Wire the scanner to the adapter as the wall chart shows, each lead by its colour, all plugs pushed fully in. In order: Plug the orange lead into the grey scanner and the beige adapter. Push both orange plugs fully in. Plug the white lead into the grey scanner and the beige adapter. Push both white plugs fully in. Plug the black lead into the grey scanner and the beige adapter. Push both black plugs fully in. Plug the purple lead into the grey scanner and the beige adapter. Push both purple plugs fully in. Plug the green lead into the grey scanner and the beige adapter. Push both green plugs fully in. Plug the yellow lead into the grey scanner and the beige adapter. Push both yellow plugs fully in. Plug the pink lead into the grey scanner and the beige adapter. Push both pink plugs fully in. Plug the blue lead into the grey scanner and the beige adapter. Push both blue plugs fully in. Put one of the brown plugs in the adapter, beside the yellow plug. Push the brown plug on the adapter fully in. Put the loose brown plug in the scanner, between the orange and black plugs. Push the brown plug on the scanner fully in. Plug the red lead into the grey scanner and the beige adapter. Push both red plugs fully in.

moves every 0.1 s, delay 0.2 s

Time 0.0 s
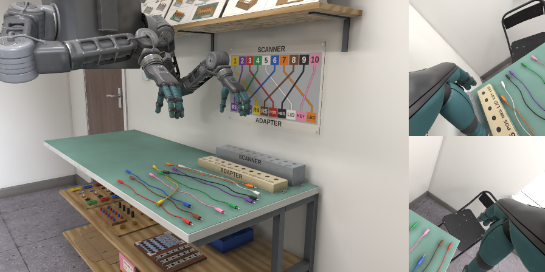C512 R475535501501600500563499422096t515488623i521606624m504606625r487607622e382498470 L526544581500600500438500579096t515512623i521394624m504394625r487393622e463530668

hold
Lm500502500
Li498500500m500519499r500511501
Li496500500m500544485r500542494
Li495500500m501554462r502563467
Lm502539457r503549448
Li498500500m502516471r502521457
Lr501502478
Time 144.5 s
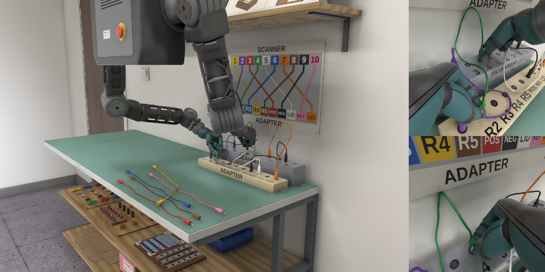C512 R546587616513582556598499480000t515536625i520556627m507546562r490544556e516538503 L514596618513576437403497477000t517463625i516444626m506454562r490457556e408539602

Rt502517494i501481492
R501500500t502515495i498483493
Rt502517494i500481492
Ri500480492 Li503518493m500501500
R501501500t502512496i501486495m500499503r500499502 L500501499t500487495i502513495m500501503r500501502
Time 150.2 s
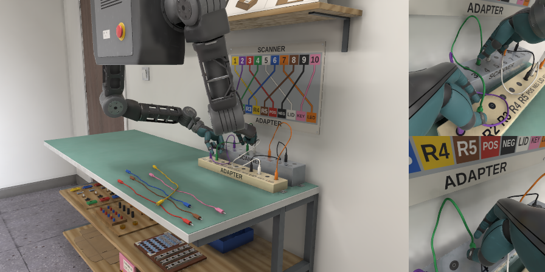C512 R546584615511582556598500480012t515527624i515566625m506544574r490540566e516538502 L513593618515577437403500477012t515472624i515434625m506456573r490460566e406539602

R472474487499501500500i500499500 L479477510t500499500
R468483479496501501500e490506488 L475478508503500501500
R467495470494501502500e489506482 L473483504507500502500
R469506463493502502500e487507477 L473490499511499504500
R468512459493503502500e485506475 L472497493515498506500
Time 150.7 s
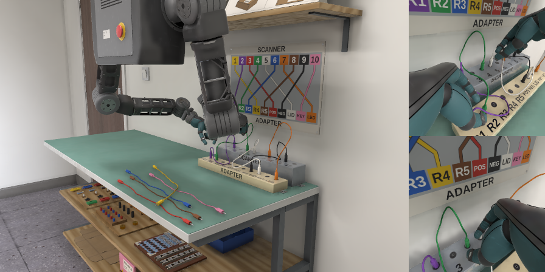C512 R534571609511583554598501479012t515528624i515566625m506544575r490540566e512541497 L504583623514578439403500477012t515472624i515434625m506457574r490460566e397535604

R468513458493503502500e485506474 L471502491518498506500
R469513458492503503500e485504474 L472503490519499507500
R469513459492503503500e484503475 L472504490519499507500
R469513459492503502500e484501475 L472504491519498507500
R468514458492503502500e485500475 L472505490519498507500
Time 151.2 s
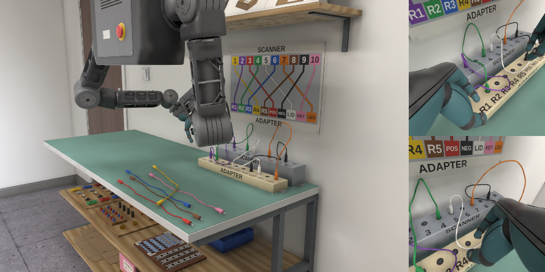C512 R517576587510590543597502474012t515528624i515565625m506544575r490540566e504544483 L489582621507593464404497473012t515472624i515434625m506457574r490460566e379529600

R469513458492503503500e485499475 L474505489519499507500
R470513459492503503500e485499475 L475506489520499507500
R469513458492502502500e485497476 L475507490520498507500
R469513458492503502500e485496476 L476508491520498507500
R469513459492503502500 L477509491520498507500
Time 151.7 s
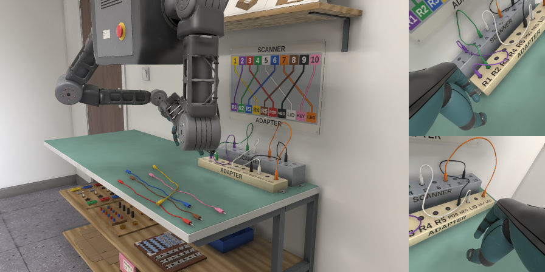C512 R500583564507595529595503468012t515528624i515565625m506544575r490540566e496544470 L474584617496600499405496469012t515472624i515434625m506457574r490460566e367524584

R470513459493503503500e474492473 L477509491520498507500
R469513458493503503500e466488470 L477509490519499508500
R469513457492503502500e465485471 L477510491520499508500e503488453
R469513459492502502500e473485475 L478510492520498507500e502487463
R470513460493502502500e473483476 L478510492520498507500e500488474
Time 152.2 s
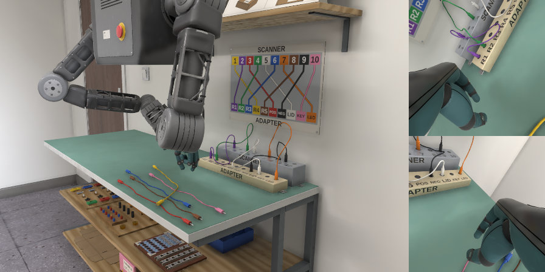C512 R481591538503599514593502463012t515528624i515565625m506544575r490540566e480538452 L460588613482591537407497463012t515472624i515434625m506457574r490460566e365518554

R471512462493503502500e474482478 L479509492519499507500e500490481
R475510467494503502500e475482482 L481507493516499506500e500493488
R483508476496502501500e480485487 L487505496512499504500e499497497
R490504486497501501500 L493503499507500502500e499500501
R496502495 L497501501503500501500e499500501
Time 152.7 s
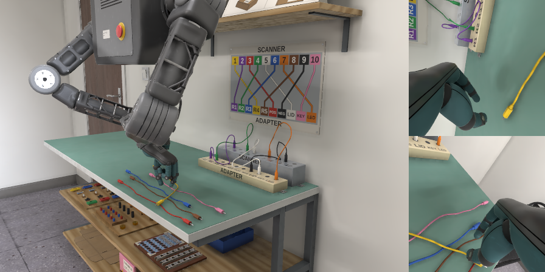C512 R466597518500600502591501458012t515528624i515565625m506544575r490540566e467529441 L448592610471572563409499459012t515472624i515434625m506457574r490460566e364513546

L500500500501500501500e500500501
hold
R500500500 L500500500
R500504499
R500511498500501500500
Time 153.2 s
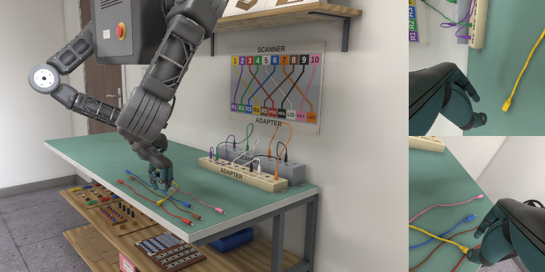C512 R464598515500600500591500458012t515528624i515565625m506544575r490540566e467528441 L447593610470568567409500459012t515472624i515434625m506457574r490460566e364513546

R501518497
R501522497500501500500
R501520497500501500500
R500515498500501500500
R500509500
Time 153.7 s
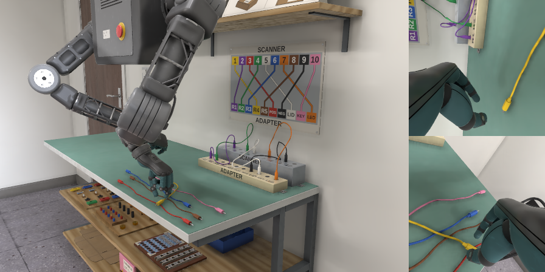C512 R465606514500600500590500457012t515528624i515565625m506544575r490540566e467529443 L447593610470568567409500459012t515472624i515434625m506457574r490460566e364513546

hold
hold
hold
R500503500
R500504500
R501504499
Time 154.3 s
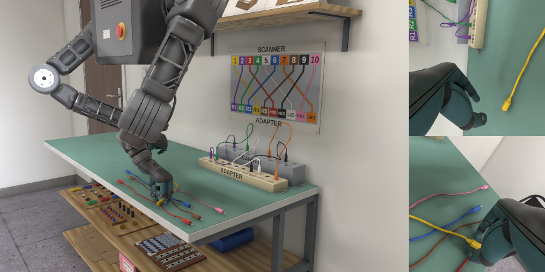C512 R464608514499600500590501456011t514528624i515565625m506544575r490540566e467530443 L447593610470568567409499459012t515472624i515434625m506457574r490460566e364513546

hold
Rt502498501
hold
Rt502498501
hold
R501505500
Rt502498501
hold
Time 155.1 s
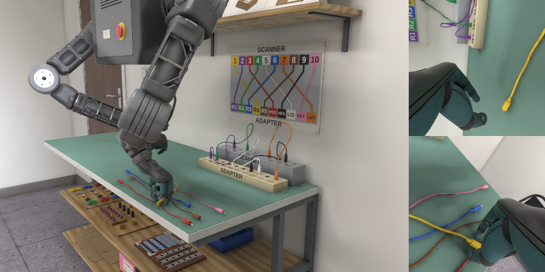C512 R464609514499600500590501456011t515529624i515565625m506544575r490540566e467530443 L447593610470568567409500459012t515472624i515434625m506457574r490460566e364513546

R501505499t502497501
hold
Rt502503501i501496501
Rt501504500i500496500
Rt501505500i501494500
Rt501501500i501492500
Ri501494500
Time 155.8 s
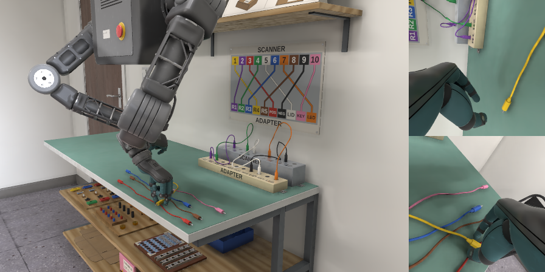C512 R464608514499600501590501456010t514529625i515565626m506544575r490540566e467529443 L447593610470568567409499459012t515472624i515434625m506457574r490460566e364513546

R501506499i501492499
Ri501491499
Ri501491499
Ri502489498
Rt501504499i501493498
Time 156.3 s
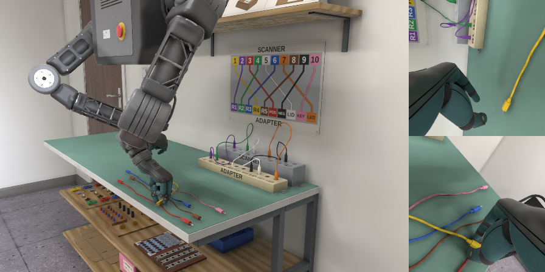C512 R465608514499600500590501456007t514528625i515559627m506544575r490540566e467530443 L447593610470568567409500459012t515472624i515434625m506457574r490460566e364513546

Rt501507498i501492497m500500499r500500499
Rt502512497i502488496m500500497r500500497
Rt502514497i502486495
R501502498499499499500m500500497r500500497
R502498498499498499500m500500497r500500497
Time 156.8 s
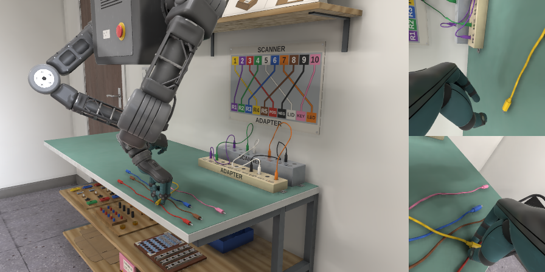C512 R464609514499600501590501456002t514530624i517552626m506544573r490540564e467530443 L447593610470568567409500459012t515472624i515434625m506457574r490460566e364513546

R504491499500495499500t502515496i502486495m500500497r500500497
R507485501500491499500m500500497r500500497
R513482505500486500500
R521482509500481500500m500500497r500501497e527504488
R528484511500476500500e536505488
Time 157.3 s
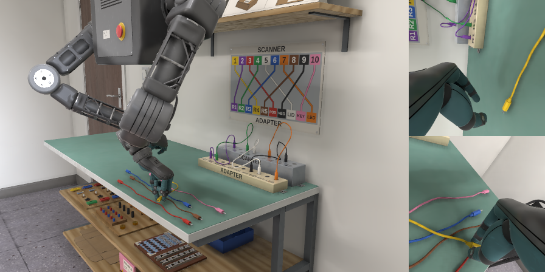C512 R466604514499600500594501465002t514530625i517551626m506544568r490540560e471529439 L447593610470568567409500459012t515472624i515434625m506457574r490460566e364513546

R532488512500474500500m500500497r500501498
R533494513500473500500
R534499513500473500500m500501498r500501499
R535503513501473500500
R536505514501473500500
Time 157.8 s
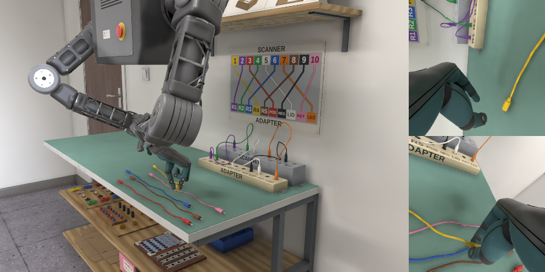C512 R482598521499600500599501511002t514530625i517551625m507544564r490542557e491531433 L447593610470568567409500459012t515472624i515434625m506457574r490460566e364513546

R536505514501473500500e549494496
R535505514501474500500e549491497
R532506512500476500500
R528507511500479500500
R520510508500485501500
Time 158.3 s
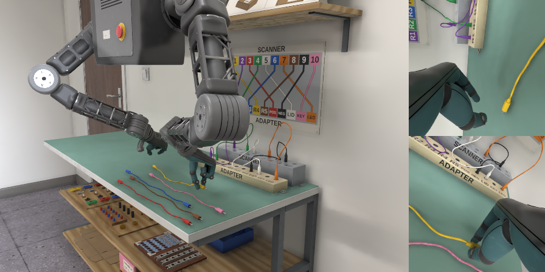C512 R499600527500600500585500553002t514530625i517551625m506545563r490542556e512528431 L447593610470568567409500459012t515472624i515434625m506457574r490460566e364513546

R512512504500491501500
R505514501
R501513500
R499510501501500500500
R499507500
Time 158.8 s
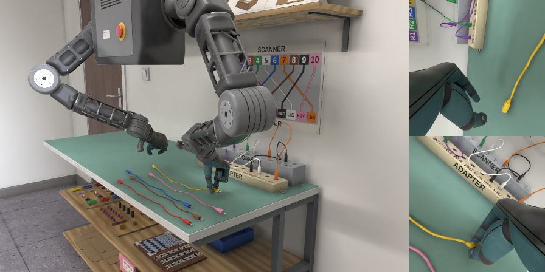C512 R509607531500600499569501572002t514530625i517551625m506545563r490542556e522526432 L447593610470568567409500459012t515472624i515434625m506457574r490460566e364513546

hold
R500501500
hold
hold
Rt502511497i502490496
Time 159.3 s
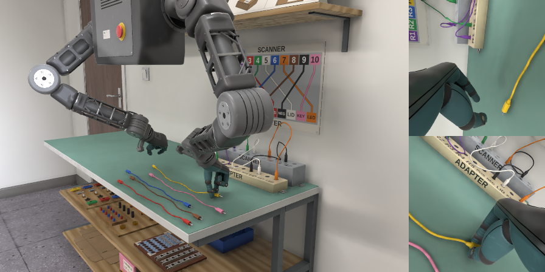C512 R508609531499600500569500572002t513530625i517551625m506545563r490542556e522526433 L447593610470568567409500459012t515472624i515434625m506457574r490460566e364513546

Rt501504499i501497499
Rt500499500i500501500
Rt500498500i499504501
Rt500496500i499506501
Rt501492500i497522501m500499505r500499504
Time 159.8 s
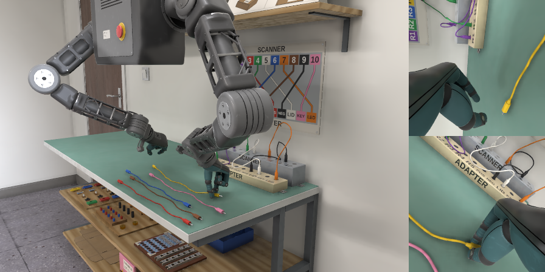C512 R509609531500600500569500572004t513528625i517550625m506545563r490542556e522526433 L447593610470568567409500459012t515472624i515434625m506457574r490460566e364513546

Rt502492500i498521498m500500506r500498506
Rt501496500i498519497m500500506r500498506
Rt501504500i499512497m500501504r500499505
Rt501508499i500500501m500500502r500500504
Rt501510499i501494502m500499504
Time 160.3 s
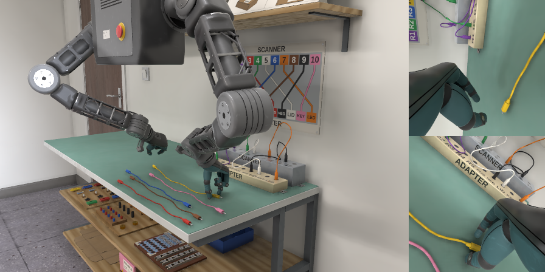C512 R508609531499600500569500572022t514520625i515570624m507544569r490540562e522526432 L447593610470568567409500459012t515472624i515434625m506457574r490460566e364513546

Rt501509499i501493502m500500502
Rt500504500i500498501m500500502
Rt500505499i501493499
Rt501519494i503478493m500499498r500500498
Rt503528489i505469488m500500497r500500497
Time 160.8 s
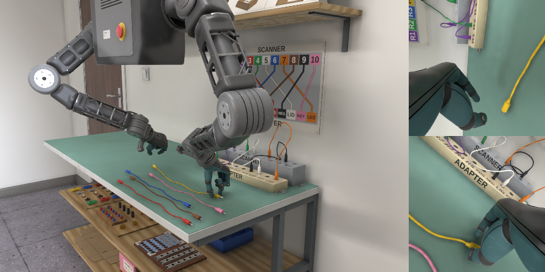C512 R509609531500600500569500572012t516530624i515569626m507544573r490540566e522526433 L447593610470568567409500459012t515472624i515434625m506457574r490460566e364513546

R500500500t500491502i499506502m500500501r500500501
R500496500498500498500t499487503i498510503 Le499501504
R499491500496500496500t499486503i498511503 L500500500501500500500e498502508
R498486502493500492500t500494501i500504501 L500500501502500501500e498502510
R498484503489500488500t500501500i500500499 L500500500503500501500e499503509
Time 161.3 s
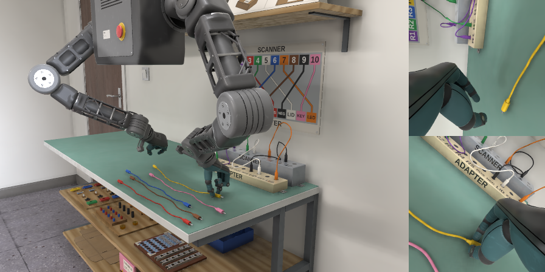C512 R509609530501600499569500572007t515531624i515563625m507544573r490540565e522526433 L447593610470568567409499459012t515472624i515434625m506457574r490460566e364513547

R497486503486500486500i500498499 L500500500503500501500e500503505
R496488503484500484500 L500501500503500501500
R497491502482500482500e482519529 L500501500503500502500
R497492503482500482500 L500501499503500502500
R498493504483500482500 L501500500503500501500e501502504
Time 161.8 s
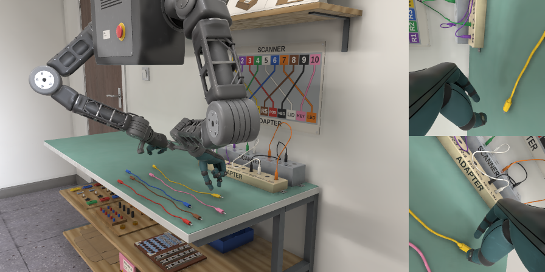C512 R508601531526594476569500572012t515527625i515566625m507544574r490540566e513535444 L447593610468564570409500459012t515472624i515434625m506457574r490460566e364515550

R497493503483500482500e477513527 L500500500503500501500e499503508
R497494503483500483500e469511522 L500500500503500502500e499504510
R497495502485500485500e466508517 L500501499503500502500e499504509
R498496501488500488500e474504512
R499497500492500492500e484502508 L500500500501500500500
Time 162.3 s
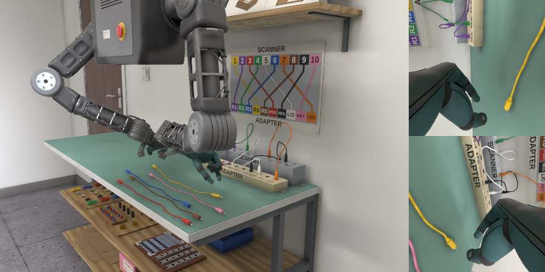C512 R508596532551571452569500572012t515527625i515566625m507544574r490540566e503541455 L447593610467559573409500459012t515472624i515434625m506457574r490460566e364516552

hold
R500500500499500499500
hold
hold
R501513499500497500500e492498496 L500513503500497500500
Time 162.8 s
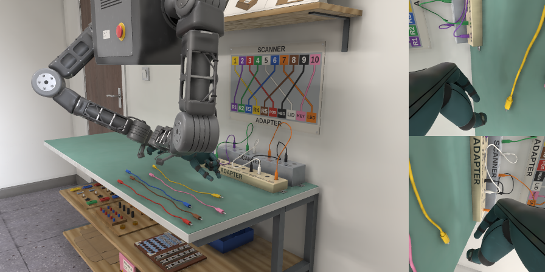C512 R508594531559557443569500572012t515527625i515566625m507544574r490540566e495542459 L447593610466558575409500459012t515472624i515434625m506457574r490460566e364517554

R503525498500495500500e490498495 L500526506500493500500
R502531497500495500500 L500531507500493500500e518520511
R502530499501496500500 L500530506500494500500e515519517
R501524501 L500523505
R500515499 L500516501
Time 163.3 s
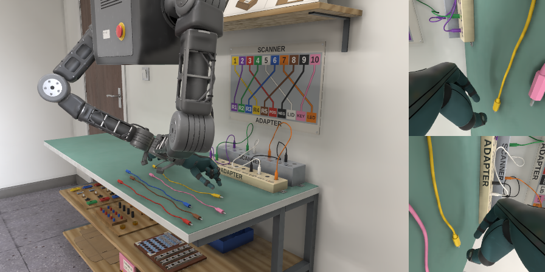C512 R509603531562557446565500576012t515528625i515566625m507544574r490540566e492542458 L447602612461558572412500452012t515472624i515434625m506457574r490460566e369522555

R500507499 L500508499
L500502500500500500500
hold
hold
R498501500t501506500i500497501 Lt500495500i500504500
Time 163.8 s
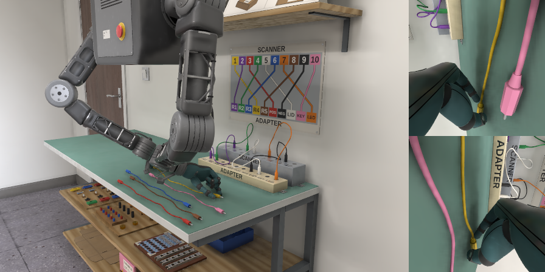C512 R509610531563557448564500577012t514527625i515565625m507544574r490540566e492542460 L447609613459557571413500450012t515472624i515434625m506457574r490460566e373526558

R497500501
Rt501506500i501495500 L499501500t500495500i500504500
Rt500506499i501492499 Lt501496500i501506500
Rt500506499i501491499 Lt501496500
Lt500496500i501507500
Rt501500500i501491499 Lt500495500i501508499
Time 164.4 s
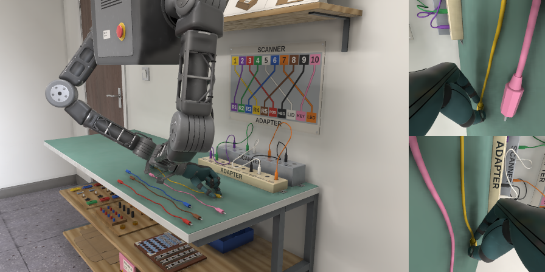C512 R509610531563557448564499577004t515534625i515563626m507544574r490540566e492542460 L447609613459557571413500450005t515467624i515436626m506457574r490460566e373526558

Rt501503499i501492498 Lt500495500i501509499
Rt501508498i502488496m500500497r500500497 Lt500499500i501507499
Rt502513496i503485494 L498501499t501495498i502510497m500500499
R497496500501500502500t501512496m500500497r500500497 L499497498498499499500t501490496i502514495m500500497r500500497
R497490503504501504500t502512496i503485495m500500497r500500497 L502491498496499497500t502487495i503516494
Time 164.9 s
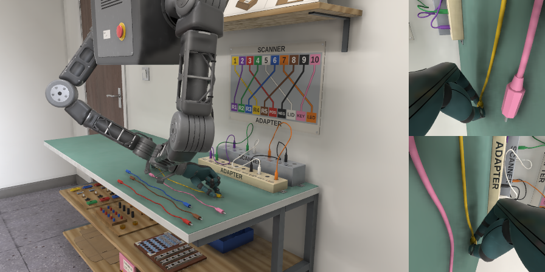C512 R509610532563557448564499577000t515537624i516559626m507544572r490541564e492542460 L448609613459557571413501450000t515463625i515440627m506457574r490460566e373526558

R500479512508502506500t501510497i502488496m500500497 L510482500494498494500t501488496i502511496m500500497r500500497
R504471521512503509500t501507498i501492497m500500497r500500497 L519475505491497491500t501492498i501507498m500500497r500500497
R508465529516505512500t501506498i500493498m500500497r500501497 L528471510488496488500t501493498i501506498m500500497
R510463534518505513500m500500497 L534470514487495487500m500500497r500499497
R512462538518505513500r500501499 L538469517486495487500m500500497
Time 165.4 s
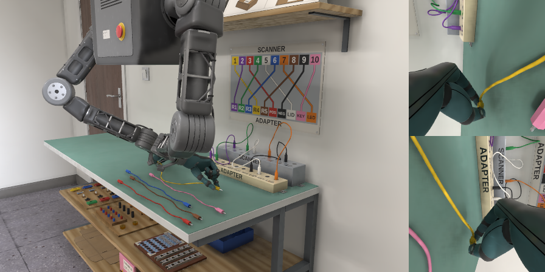C512 R509600538554571455567496574000t515536624i517558626m507544568r490541560e493542457 L453601614464569562415503447000t515464625i516442626m506456570r490460561e371524557

R513463539518505513500e505503511 L538470517486495486500e514513511
R512467538519506514500 L538470517486495486500e517515515
R513472537520506515500 L538472518486495486500e520517519
R513478537521506515500 L539476517485494485500e522517524
R513483537521506515500t501508498i501492498m500500501r500500501 L538480518484494484500e523516527
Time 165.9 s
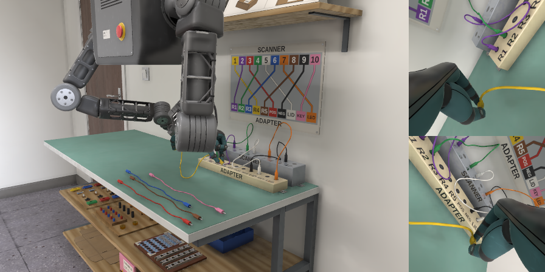C512 R514584557531592476575491565000t515536624i516558626m507544565r490542558e495543461 L471587621477588541422508438000t515464625i516441626m506456567r490459559e377530560

R513487536521506515500t501509497i501491497r500501500e515502511 L539484519483494483500e524515528
R513489536522506516500t501507498i501492498e528502510 L540488519483494483500e527514524
R515489536522506516500t501508498i501491497m500500499r500500499e528500509 L541490519482494483500t501492498
R514490535521506516500t502510497i502489496r500500499e524499509 L540491518482494482500t501493498
R511497533519506515500t502511497i502488496m500501498r500500498e520499508 L538490519483494482500t501492498e523506527
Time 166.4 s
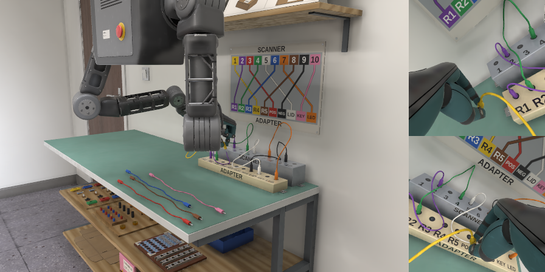C512 R519575578502599513585491552000t515536624i516558626m507544566r490543558e501544468 L493577629502599511432510428000t515464625i516441626m506456567r490459559e391538574

R510505528517505513500t502513496i502488496m500501498e511499506 L538491518483494483500t501491497i501509497m500500499r500499499e522504529
R507517522513504509500t502514495i502487495e501500503 L536496518484494484500t501492498i501508498e524504519
R505528514509503506500m500500499r500501499e505499501 L533503515485494485500t501491497i501509497e524503511
R504534509507502505500t501512496e510499501 L526513511488495488500t501490497i501510497m500499498r500500499e513500516
R504534507505501503500m500500499e506499502 L520519510491497491500t502489496i502511496e507499516
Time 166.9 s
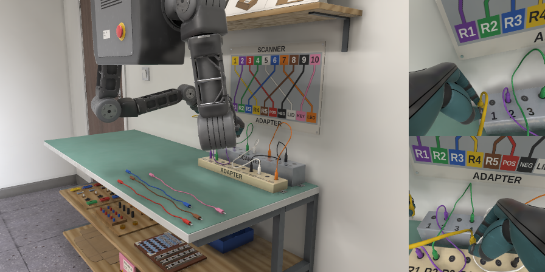C512 R525575596481587545591498542000t515537624i516558626m507545564r490543556e508543472 L516573638533592481442504419000t515463625i516441626m506456566r490458558e405542586

R502527506504501502500e500500503 L512519507494498494500t501488496i502512496m500499498r500499499e505499509
R500518503 L506514503497498496500t501487495i502514495r500499499
R501509501501500501500t502510497i502488497 L503508500499499498500t501489496i502512496m500500499
Rt501507498i501492498 L501502500t501493498i501508498
Rt501506498i501493498m500500501r500499501 Li501506498m500501501r500501501
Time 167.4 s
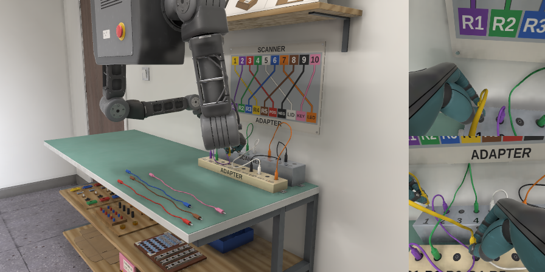C512 R526590600477582552592500540000t515537624i516558626m507545563r490543556e511543473 L526580642548582470447500415000t515463624i516441626m506455564r490457557e410542591

Rm500499502r500499502 Lt501493498i501507498m500501502
Rm500499503r500499502 Lr500501502
Rr500499502
hold
hold
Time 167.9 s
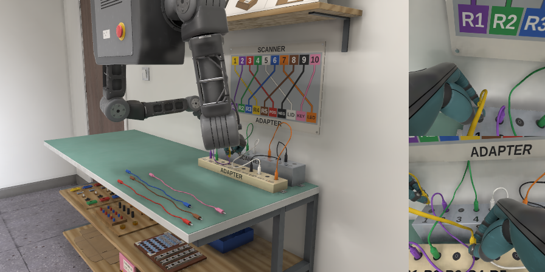C512 R526591600477582553592500540000t515536624i516558626m507544565r490542558e511543474 L526581642549582470447500415000t515463624i516441626m506456565r490458558e410542591

hold
R500501496
R500503493
R500507494
R500510499
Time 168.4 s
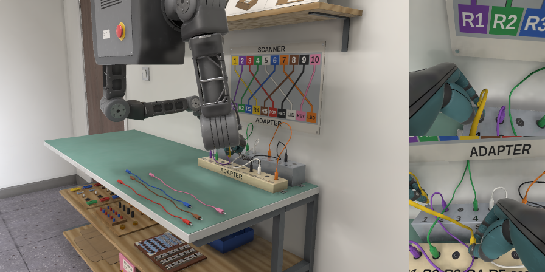C512 R526592599477582553592500540000t515536624i516558626m507544566r490542559e510543472 L526581642549582470447500415000t515463624i516441626m506456565r490458559e410542591

R497508505
R494504508
R491501510
R492500509
R498497504
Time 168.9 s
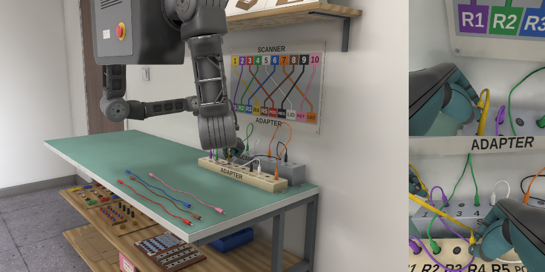C512 R524595600477582553592500540000t515536624i516558626m507544566r490542559e509543474 L526581642549582470447500415000t515463624i516441626m506456565r490458559e410542591

R506495497
R510493493
R509491493
R505494496
hold
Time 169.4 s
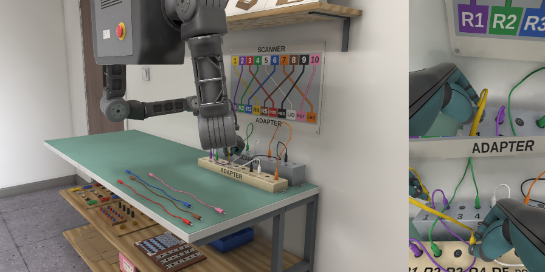C512 R525593600477582553592500540000t515536624i516558626m507544566r490542559e509543474 L526581641549582470447500415000t515463624i516441626m506456565r490458559e410542591

hold
hold
L500501499500493500500e501502492
L500501498500486500500e503504483
L500501496500480500500m500500501e507504475
L500500497500477500500e511504471
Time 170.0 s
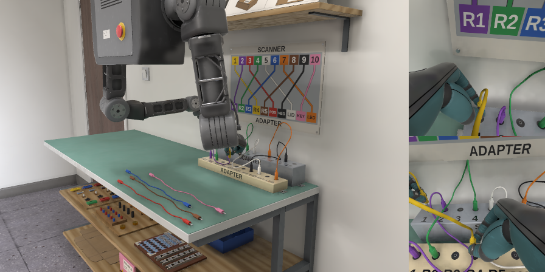C512 R526591600477582553592500540000t515536624i516558626m507544566r490542559e510543473 L526581642550582472451500413000t515463624i516441626m506456565r490458559e411542590

L500500497500479501500e512503474
L500499497501483501500t501491497i501509497e510502481
L500499499501490500500t501492498i501508498m500500499r500500499
Lt501493498i501507498
Lr500500501
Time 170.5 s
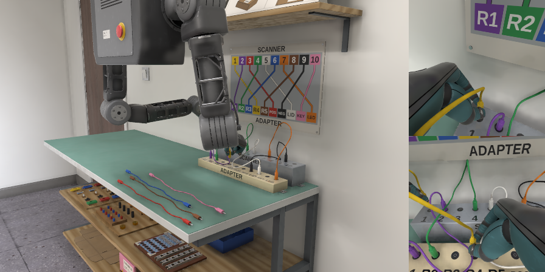C512 R526592600477582553592500540000t515536624i516558626m507544566r490542559e510543473 L526581641556582491485500401000t515463624i516441626m506456566r490458559e415544577

Lm500500501r500500501
hold
hold
hold
hold
